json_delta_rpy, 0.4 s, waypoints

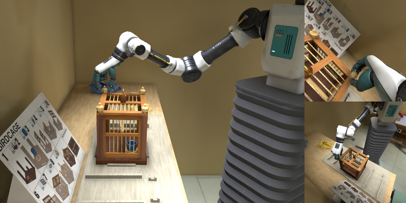R 530 -479 243, 0 0 -100, 96 -29 0, 16, tips 15 32 124, 24 63 125, 6 62 125, -9 40 59, -21 40 53. Base. Camera 1029 574 621, -54 -77 -34, -83 56 5

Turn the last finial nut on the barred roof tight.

{"arm": {"position": {"x": 1.6, "y": 0.1, "z": 0.2}, "rotation": {"roll": 0.0, "pitch": 0.1, "yaw": -49.0}, "grip": 0.02, "thumb": {"thumb_x": 2.4, "thumb_y": 12.5, "thumb_z": -3.8}, "index": {"index_x": -2.0, "index_y": -8.6, "index_z": -2.5}, "middle": {"middle_x": 0.4, "middle_y": -4.5, "middle_z": -2.0}, "ring": {"ring_x": -0.5, "ring_y": 1.3, "ring_z": -2.1}, "little": {"little_x": -0.2, "little_y": 1.8, "little_z": -2.2}}, "base": {"forward": 0.5, "left": -0.3, "turn_left": 0.0}}
